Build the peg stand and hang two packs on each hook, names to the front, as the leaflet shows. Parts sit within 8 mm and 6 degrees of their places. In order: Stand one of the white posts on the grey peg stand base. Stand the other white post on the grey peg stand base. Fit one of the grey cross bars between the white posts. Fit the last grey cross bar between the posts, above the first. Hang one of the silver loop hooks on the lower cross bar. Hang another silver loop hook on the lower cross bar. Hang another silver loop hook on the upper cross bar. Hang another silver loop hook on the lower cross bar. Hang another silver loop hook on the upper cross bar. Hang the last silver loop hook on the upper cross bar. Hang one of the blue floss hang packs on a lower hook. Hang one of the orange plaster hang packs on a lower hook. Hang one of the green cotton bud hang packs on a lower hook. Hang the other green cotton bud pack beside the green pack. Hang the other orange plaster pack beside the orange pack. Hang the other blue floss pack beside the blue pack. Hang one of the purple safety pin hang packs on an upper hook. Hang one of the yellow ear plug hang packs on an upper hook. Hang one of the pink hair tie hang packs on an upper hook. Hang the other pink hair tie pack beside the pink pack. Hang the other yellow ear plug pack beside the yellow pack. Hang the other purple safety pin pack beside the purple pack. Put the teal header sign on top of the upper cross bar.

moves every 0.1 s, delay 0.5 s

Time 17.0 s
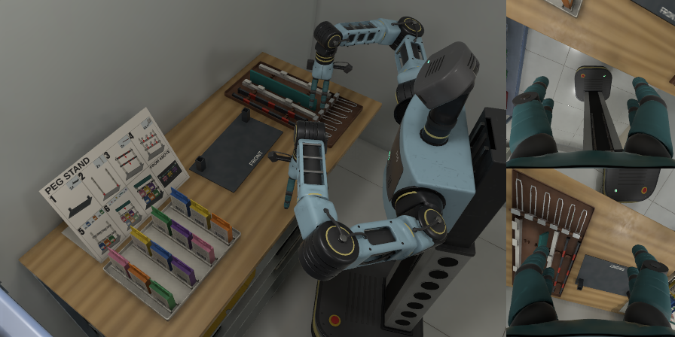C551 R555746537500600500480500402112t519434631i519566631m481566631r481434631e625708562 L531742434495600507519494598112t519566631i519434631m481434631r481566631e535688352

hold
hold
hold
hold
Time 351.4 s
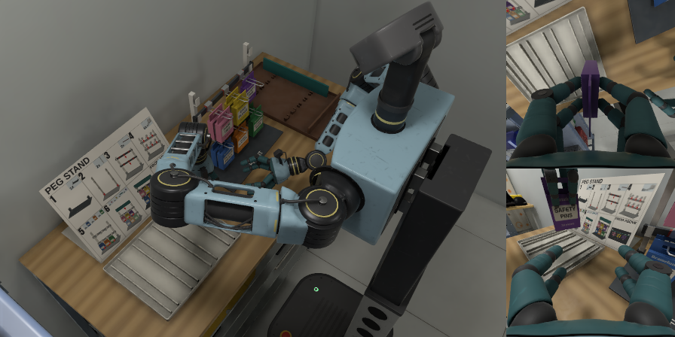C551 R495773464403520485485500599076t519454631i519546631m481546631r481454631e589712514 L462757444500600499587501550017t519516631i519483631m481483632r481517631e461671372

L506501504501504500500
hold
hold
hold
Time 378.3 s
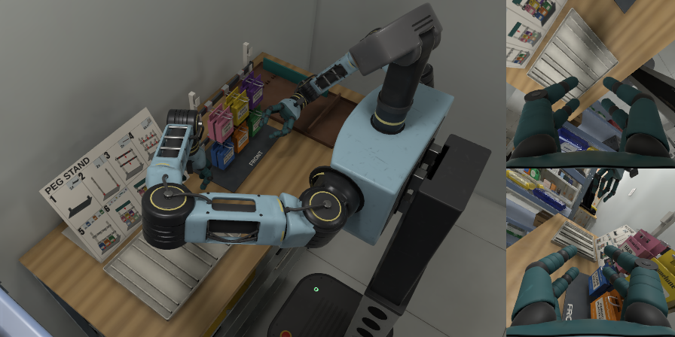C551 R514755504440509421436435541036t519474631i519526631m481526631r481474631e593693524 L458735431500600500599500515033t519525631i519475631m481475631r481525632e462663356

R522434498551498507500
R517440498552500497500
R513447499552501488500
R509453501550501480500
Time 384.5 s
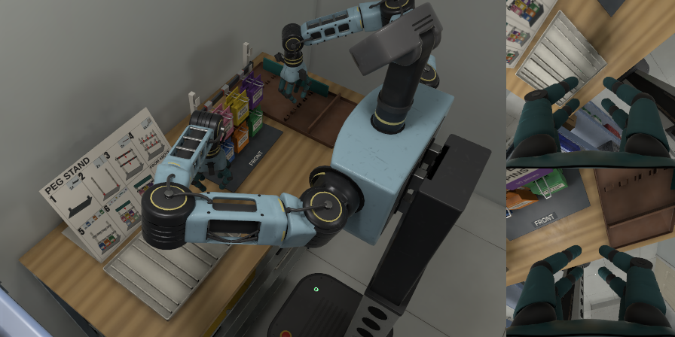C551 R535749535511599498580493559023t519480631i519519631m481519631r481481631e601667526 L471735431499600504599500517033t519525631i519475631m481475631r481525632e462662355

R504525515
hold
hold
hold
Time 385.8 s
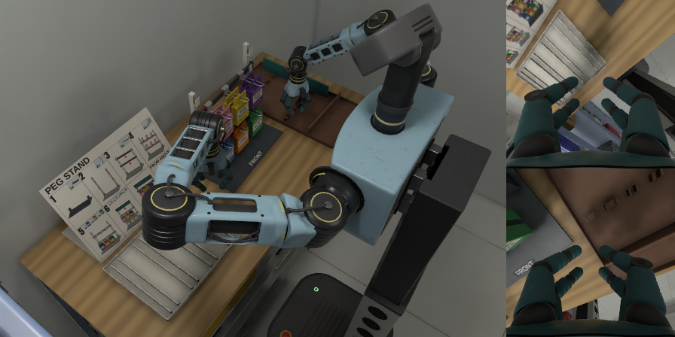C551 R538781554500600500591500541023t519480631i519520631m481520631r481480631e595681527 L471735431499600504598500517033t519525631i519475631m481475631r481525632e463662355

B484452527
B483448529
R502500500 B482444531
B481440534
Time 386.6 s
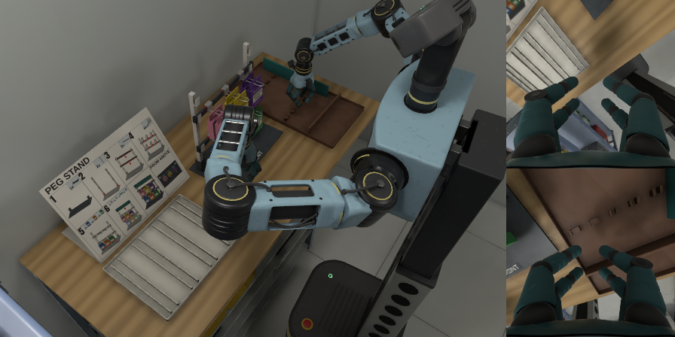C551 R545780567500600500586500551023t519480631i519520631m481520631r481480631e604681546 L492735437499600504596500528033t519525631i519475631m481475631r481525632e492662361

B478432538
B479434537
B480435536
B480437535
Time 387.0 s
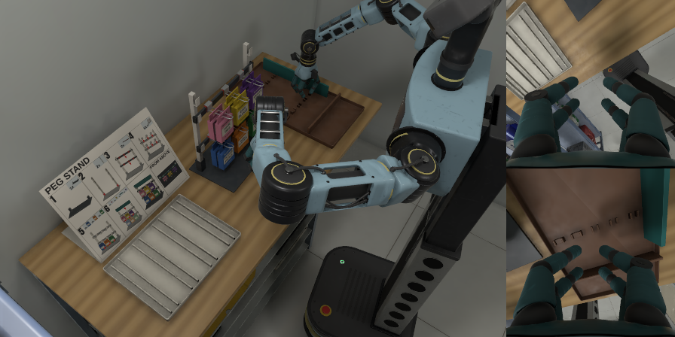C551 R550781582500600500580500560023t519480631i519520631m481520631r481480631e612681570 L512735447498600504592500539033t519525631i519475631m481475631r481525632e524662372

B481440534
B482444531
B483449529
B484453526
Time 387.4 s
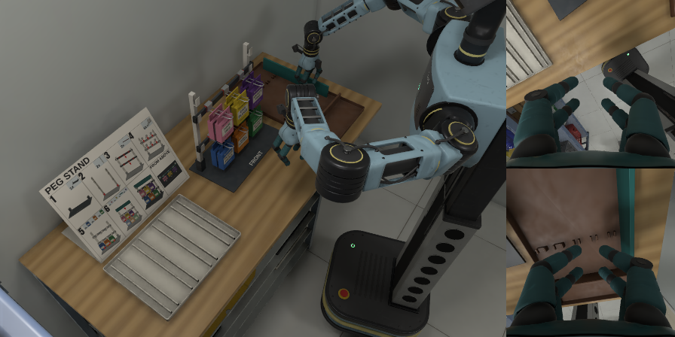C551 R554781596500600500573500569023t519480631i519520631m481520631r481480631e616681591 L531735458498600503587500549033t519525631i519475631m481475631r481525632e551662385

B486459523
B488464520
B491471517
B493477513
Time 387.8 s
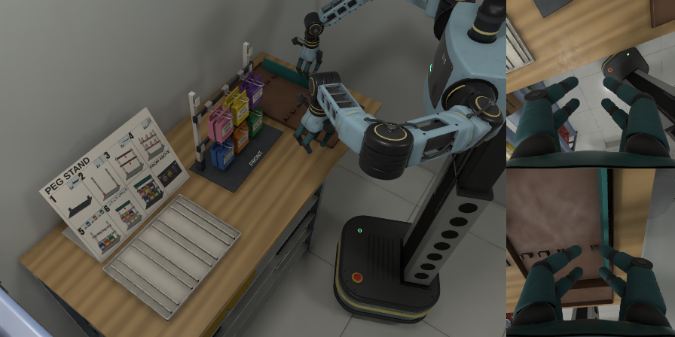C551 R555781609500600500566500575023t519480631i519520631m481520631r481480631e618681609 L546735470497600503582500557033t519525631i519475631m481475631r481525632e572662398

B495484509
B496491505
hold
hold
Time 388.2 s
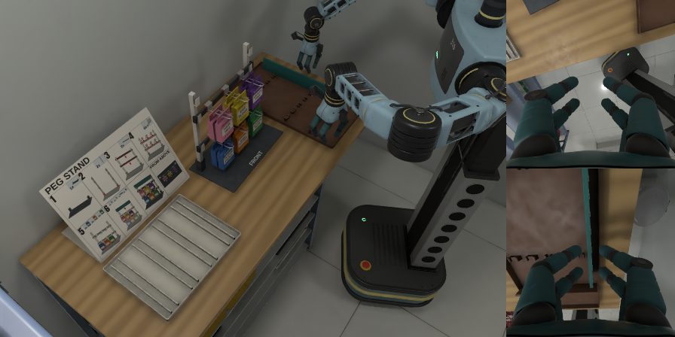C551 R556781617500600500561500579023t519480631i519520631m481520631r481480631e618681619 L555735477497600503579501562033t519525631i519475631m481475631r481525632e583662405

hold
hold
hold
hold
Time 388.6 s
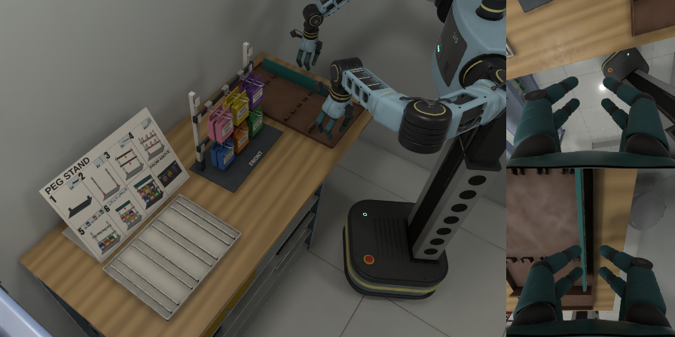C551 R556781621500600500559500581023t519480631i519520631m481520631r481480631e618681625 L559735481497600503577500564033t519525631i519475631m481475631r481525632e589662410

hold
hold
hold
R499509493
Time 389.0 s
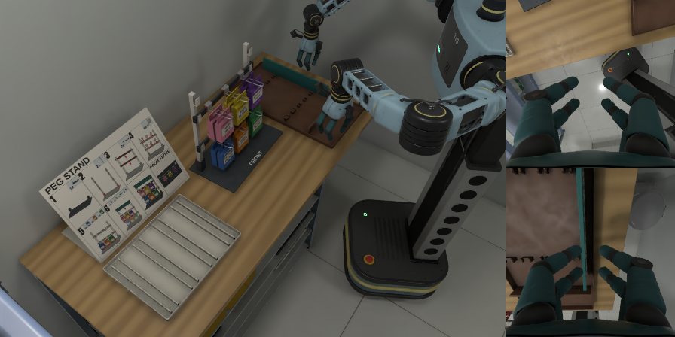C551 R556781621500600500559500581023t519480631i519520631m481520631r481480631e618681625 L559735480497600503577500564033t519525631i519475631m481475631r481525632e589662410

R498519488
R497528486501500500500
R498532487
R499531491
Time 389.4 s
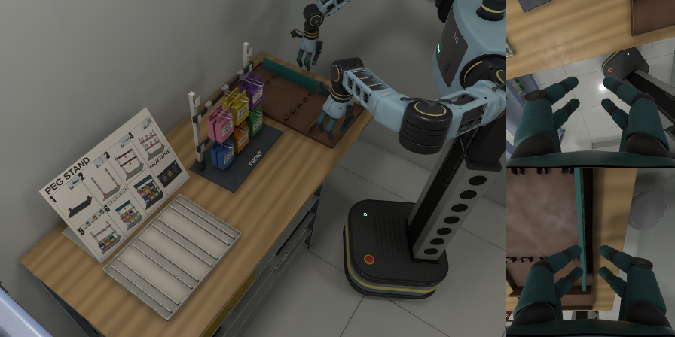C551 R556781621500600500559500581023t519480631i519520631m481520631r481480631e618681625 L559735481497600503577500564033t519525631i519475631m481475631r481525632e589662410

R500527495
R501518498
hold
hold
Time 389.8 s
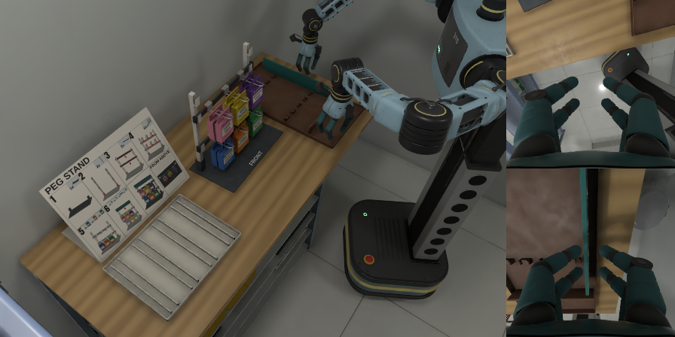C551 R555787618500600501559499581023t519480631i519520631m481520631r481480631e614685621 L559735481497600503577500564033t519525631i519475631m481475631r481525632e589662410

hold
hold
Rt500505500i500496500m500495500r500504500
hold
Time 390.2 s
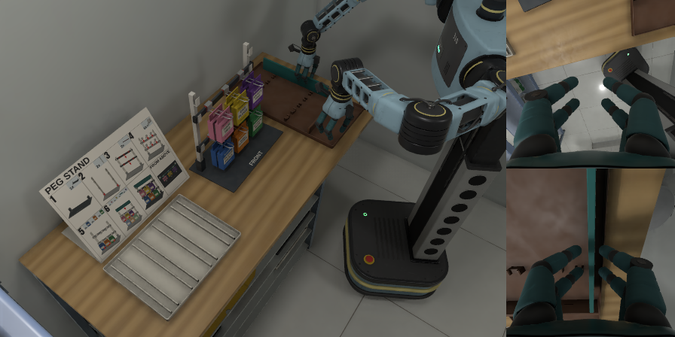C551 R555796616501600501559499581023t519480631i519520631m481520631r481480631e612690618 L559735481497600503577500564033t519525631i519475631m481475631r481525632e589662410

Rt500505500i500496500r500505500
Rt500505500i500496500m500495500r500505500
Rt500505500i500496500m500495500r500505500
Rt500505500i500496500m500495500r500505500
Rt500505500i500496500m500495500r500505500
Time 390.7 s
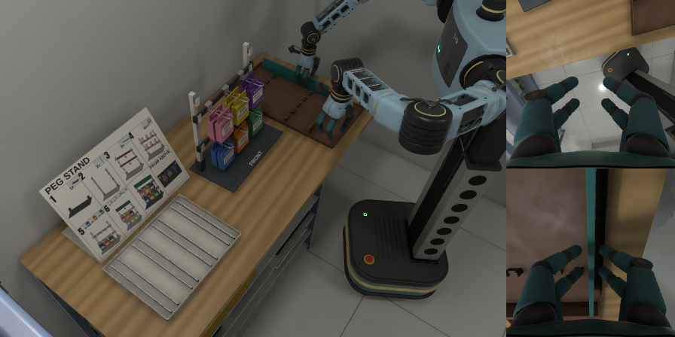C551 R555796616500600501559499581019t519482631i519518631m481518631r481482631e612690618 L559735481497600503577500564033t519525631i519475631m481475631r481525632e589662410

Rt500505500i500496500m500498500r500505500
Rt500500499i500501500m500501500r500505500
Rt500505497i500493497m500492496r500506497
Rt500509495i500485493m500484492r500512493
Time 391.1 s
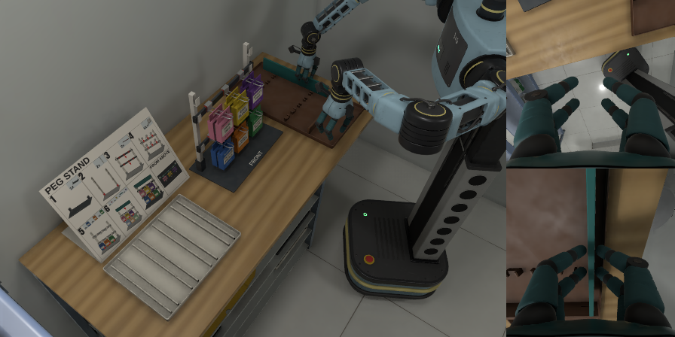C551 R555796616500600501559499581009t519489631i519513631m481513631r481487631e612690618 L559735481497600503577500564033t519525631i519475631m481475631r481525632e589662410

Rt500513494i500479490m500478489r500517490
Ri500481491
Rm500481491
hold
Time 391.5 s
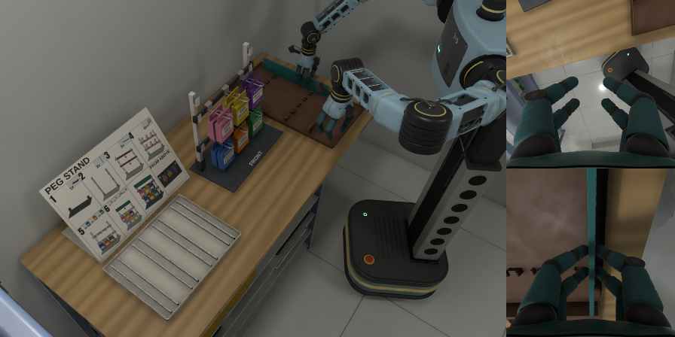C551 R555796616500600501559499581006t519491631i519513631m481513632r481491632e612690618 L559735481497600503577500564033t519525631i519475631m481475631r481525632e589662410

hold
hold
hold
hold
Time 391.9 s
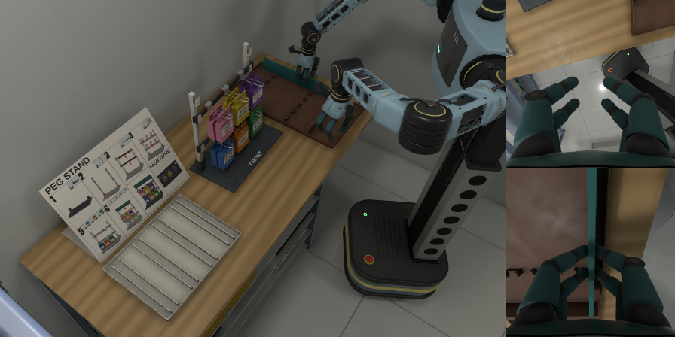C551 R555796616500600501559499581002t519492630i519511630m481510630r481492630e612690618 L559735481497600503577500564033t519525631i519475631m481475631r481525632e589662410

hold
R501495499
R501487499
R501479499
R501472500
R500463499500503499500
R499452497501509497500
R497440494504519496500
R495431491507532494500
R494425488509541493500
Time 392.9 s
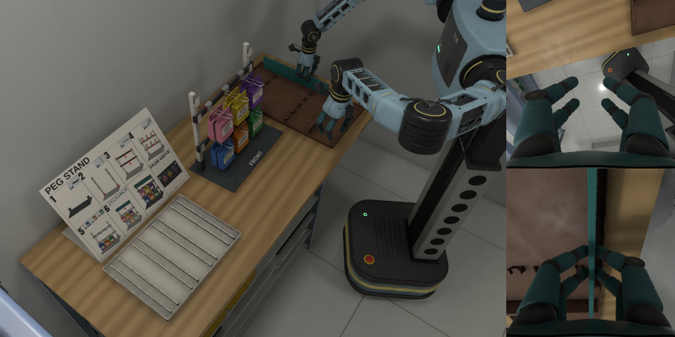C551 R555793616500600501559499581002t519492630i519511630m481510630r481492630e613688619 L559735481497600503577500564033t519525631i519475631m481475631r481525632e589662410

R494423486511547493500
R495423484512549494500
R497423484513550495500
R497422484513550497500
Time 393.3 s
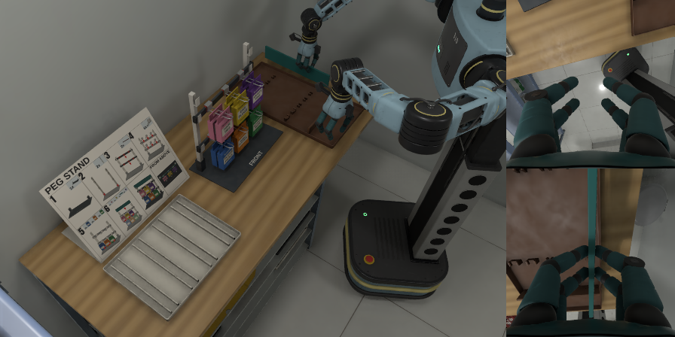C551 R554779616502600502566497575002t519492630i519511631m481510630r481492630e616680623 L559735481497600503577500564033t519525631i519475631m481475631r481525632e589662410

R498421485512550500500
R497422487511550502500
R497424491510549505500
R497433495508543506500e499473491
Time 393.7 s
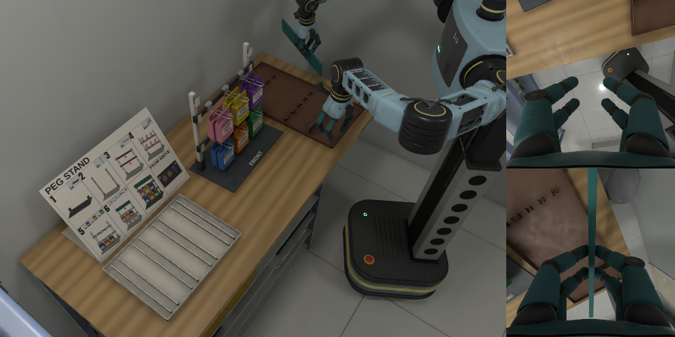C551 R552752611513599510595485528002t519492630i519511630m481510630r481492630e614668622 L559735481497600503577500564033t519525631i519475631m481475631r481525632e589662410

R497446498505535506500e500476492
R498463500503524504500e499483493
R499479500
R500491500501505501500
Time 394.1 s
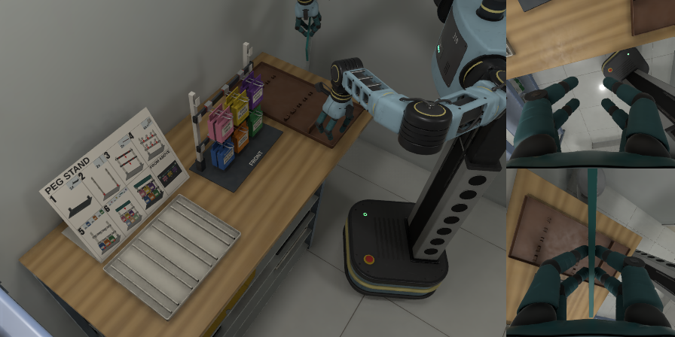C551 R551729607519597514596485477002t519492630i519511630m481510630r481492630e614661621 L559735481497600503577500564033t519525631i519475631m481475631r481525632e589662410

hold
hold
Rt500511495i500481490r500517491
hold
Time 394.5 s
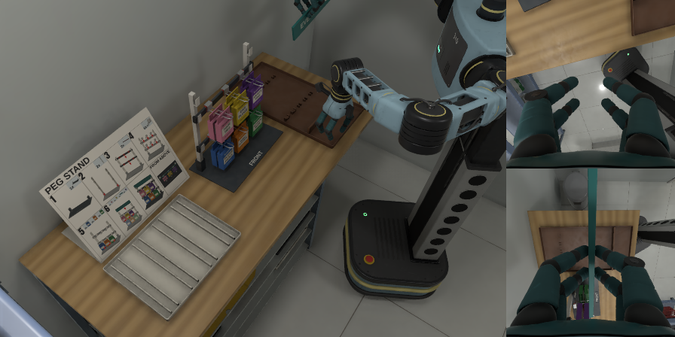C551 R550709607518598512577494437002t519492630i519511631m481510630r481492630e615653618 L559735481497600503577500564033t519525631i519475631m481475631r481525632e589662410

hold
B501501503
B505505514
B510511528
B515518543
B519523556
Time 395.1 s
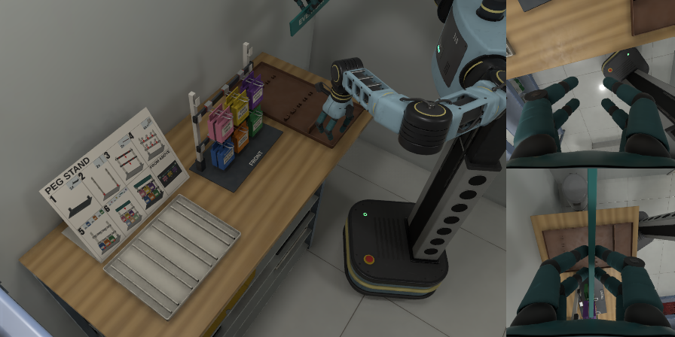C551 R549708607517598512576495435002t519492630i519510630m481510630r481492630e615653618 L559735481497600503577500564033t519525631i519475631m481475631r481525632e589662410

B522527566
B523529572
B524531575
B524531574
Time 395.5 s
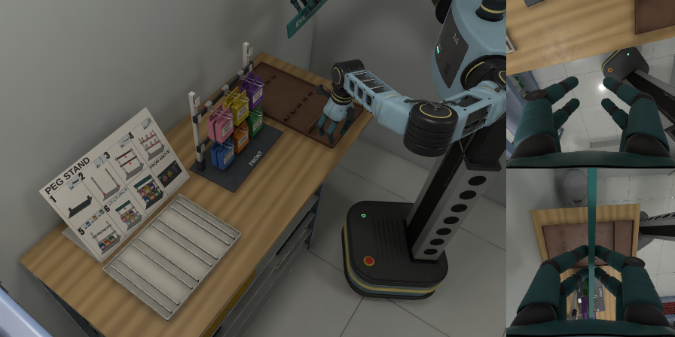C551 R542708599516598513579495439002t519492630i519510630m481510630r481492630e602653610 L558734473497600502573501568033t519525631i519475631m481475631r481525632e592662401

B524529571
B521525564
B518521554
B514517541
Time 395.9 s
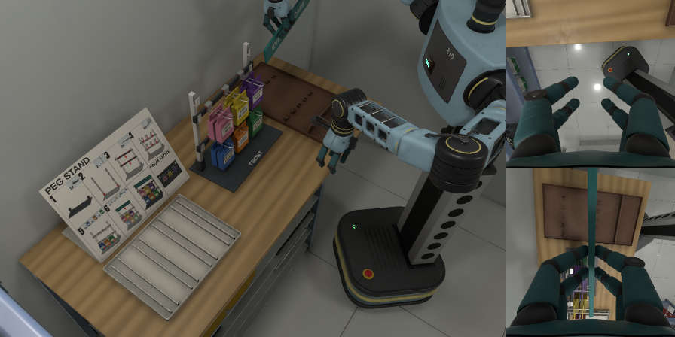C551 R515709560514598516589495456002t519492630i519510630m481510630r481492630e573653584 L556735440497600502559500581033t519525631i519475631m481475631r481525632e605662376

B509511526
B504504511
hold
hold
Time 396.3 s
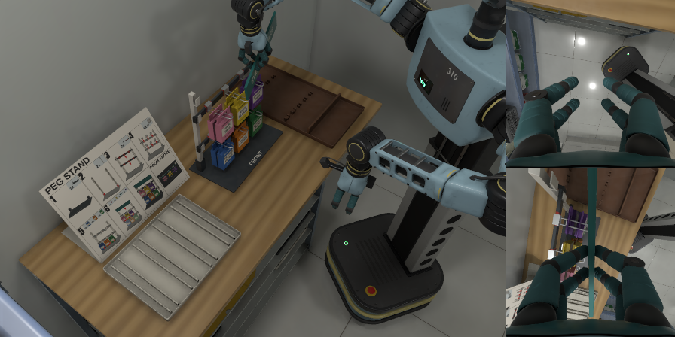C551 R498708517510598519596495474002t519492630i519510630m481510630r481492630e550653554 L561735408496600502541500591033t519525631i519475631m481475631r481525632e621662357

hold
hold
hold
hold
